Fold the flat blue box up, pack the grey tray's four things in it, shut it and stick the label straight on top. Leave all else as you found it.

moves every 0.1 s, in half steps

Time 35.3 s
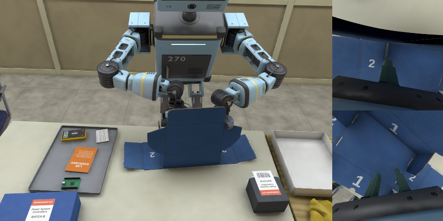C538 R513711473505594467439477424030e438653509 L559713458500598480400500499000e623654511

R453466523466538481500
R460478522466534477500
R468490518464530472500
R474498518462526469500
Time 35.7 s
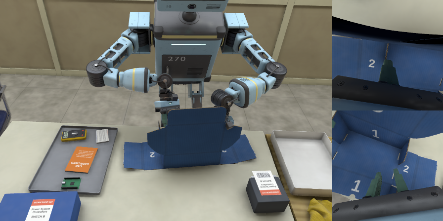C538 R505706478511580441419473448030e424657516 L559713458500598480400500498000e623654511

R477502517462526469500e460540539
R477504517462524469500
R476504519462524469500
R476502519462524469500
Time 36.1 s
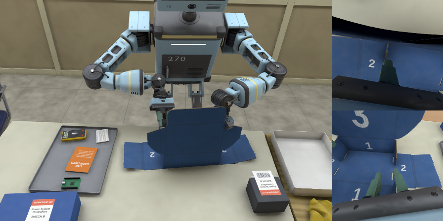C538 R500707482514558419406483471030e416667526 L559713458500598480400500498000e623654511

R474500518460524468500
R473500520460524468500
R475500521464522470500e494546538
R485498512476514483500
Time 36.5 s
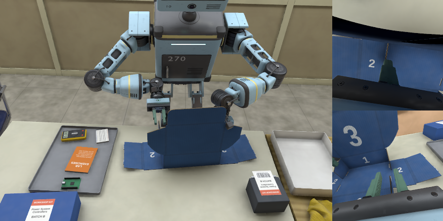C538 R494707487509532406401499490030e413678535 L559713458500598480400500498000e623654511

hold
R501502498498500499500
hold
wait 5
R501500496
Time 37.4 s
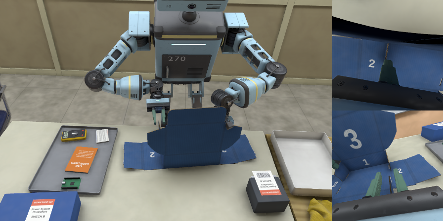C538 R494706487509529405400500491030e413679536 L559713458500598480400500498000e623654511

hold
R501502498
hold
R500512496
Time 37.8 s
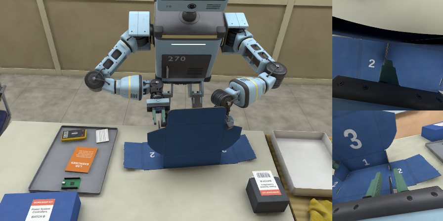C538 R494707487509529405400500491030e413679536 L559713458500598480400500498000e623654511

R502530490
R503544486
R504548484e511512500
R502538488500500500470
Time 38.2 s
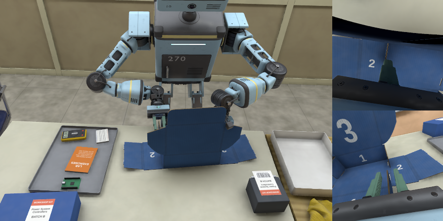C538 R495716484509529405400500491029e415682537 L559713458500598480400500498000e623654511

R501516492
hold
hold
hold
hold
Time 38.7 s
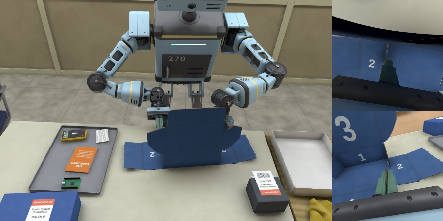C538 R495717483509529405400500490002e415682537 L559713458500598480400500498000e623654511

R499502491514502503500
R499504478537502505500
R500506470551502506500e502456465
R501510468557502506500e507450458
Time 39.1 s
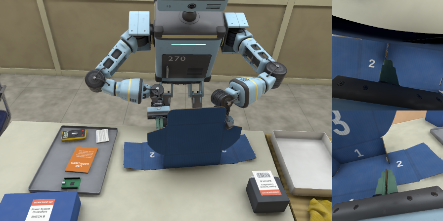C538 R495717480509550414401500490002e415677533 L559713458500598480400500498000e623654511

R502514471557502506500e515456459
R501518473559504507500e522462459
R503522475559504507500e528466459
R502526477559504507500
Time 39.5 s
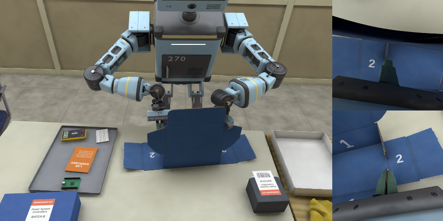C538 R496719474506581442401500490002e418667524 L559713458500598480400500498000e623654511

R503528480559502507500
R502532482559502507500
R501534485559502507500
R502536488557502508500
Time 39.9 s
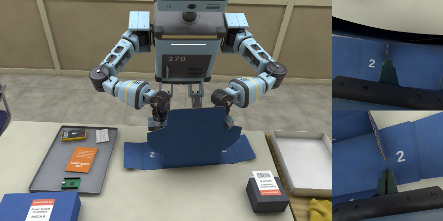C538 R496724470502599483400500491002e428664516 L559713458500598480400500498000e623654511

R502536490553500507500
R500536494547500505500
R501534496539500504500
R501532498529500502500
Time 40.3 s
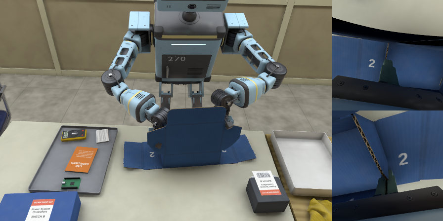C538 R496729468498598520400500491002e443665510 L559713458500598480400500498000e623654511

R500528500516500502500
R500522500506500500500
R499520502
hold
hold
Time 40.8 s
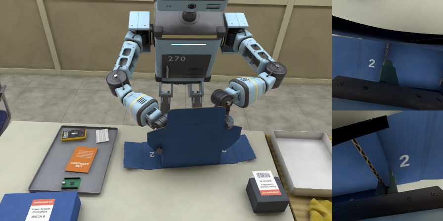C538 R496730468497596527400500491002e447666509 L559713458500598480400500498000e623654511

L501496496
L507480498
L534472512496496500500e539480514
L564478530489494500500e573482533
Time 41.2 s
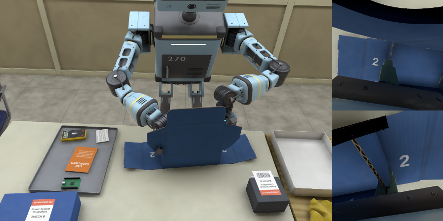C538 R496730467498596527400500491002e447666509 L564709460501597478400500497000e627652512

L583492535485492499500e585492546
L588506532487492500500e584498554
L589516524492494499500
L593524515494496500500
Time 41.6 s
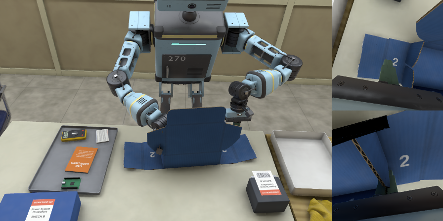C538 R497730467498596527400500491002e448666509 L583710467502595469400500492000e645651524

L593532509496498500500
L592536504496500499500
L589540503
L580548502498500499500e538502548
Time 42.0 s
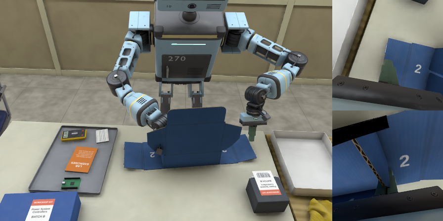C538 R497730467498596527400500491002e448666509 L603718468503594467400500492000e657653536

L551566500e516512525
L522580498e499526508
L503556497500500500500e494522500
L499520497e498506499
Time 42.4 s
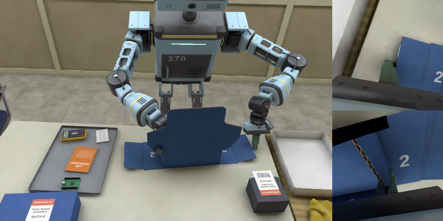C538 R497730467498596527400500491002e448666509 L608731468503594466400500491000e658657539

hold
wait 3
L501502498
L500502496
hold
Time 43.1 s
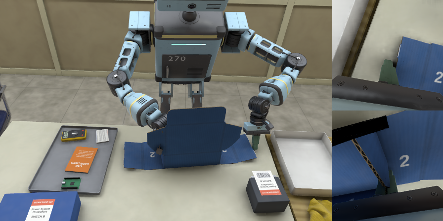C538 R497730467498596527400500491002e448666509 L608731468503594466400500491000e658657539

L499502497
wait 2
L491500495
L483496489
L480482491
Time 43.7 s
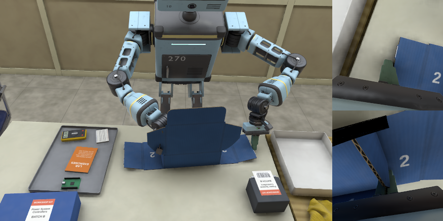C538 R497730467498596527400500491002e448666509 L607730467503594466400500491000e657657538

L479466494
L461456496
L441452493500500500516
L424456493
